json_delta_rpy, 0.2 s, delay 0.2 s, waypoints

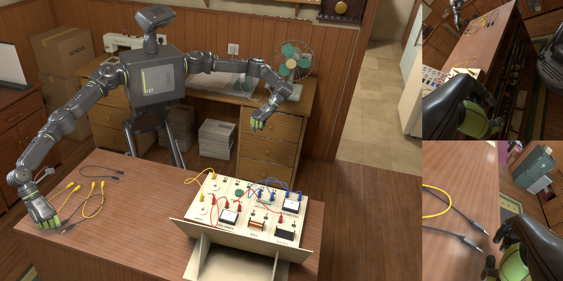R 541 -587 804, 0 0 -100, 90 43 0, 12, tips 17 28 106, 17 67 107, 6 43 74, -10 41 66, -21 39 60. L 456 361 935, 0 0 -100, 1 100 0, 12, tips 15 -28 125, 15 -66 126, 6 -44 75, -10 -41 65, -22 -39 60. Base. Camera 1580 -431 1827, -73 36 -58, 43 90 1

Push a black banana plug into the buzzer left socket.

{"right": {"position": {"x": 2.4, "y": -1.5, "z": -6.8}, "rotation": {"roll": -0.2, "pitch": 0.1, "yaw": -0.4}, "thumb": {"thumb_x": 0.0, "thumb_y": -0.6, "thumb_z": 0.1}, "index": {"index_x": -0.1, "index_y": -0.2, "index_z": -0.1}, "middle": {"middle_x": 0.0, "middle_y": 0.2, "middle_z": -0.4}, "ring": {"ring_x": 0.0, "ring_y": 0.0, "ring_z": 0.2}, "little": {"little_x": 0.3, "little_y": 0.0, "little_z": 0.0}}, "left": {"position": {"x": -0.1, "y": -0.3, "z": 0.1}, "rotation": {"roll": 0.2, "pitch": -0.5, "yaw": 0.0}, "grip": 0.13, "thumb": {"thumb_x": 0.3, "thumb_y": 0.7, "thumb_z": 0.1}, "index": {"index_x": -0.2, "index_y": 0.3, "index_z": 0.0}, "middle": {"middle_x": -0.1, "middle_y": -0.1, "middle_z": 0.2}, "ring": {"ring_x": 0.0, "ring_y": -0.1, "ring_z": -0.6}, "little": {"little_x": 0.2, "little_y": 0.0, "little_z": 0.0}}, "base": {"forward": -0.3, "left": -0.5, "turn_left": 0.0}}
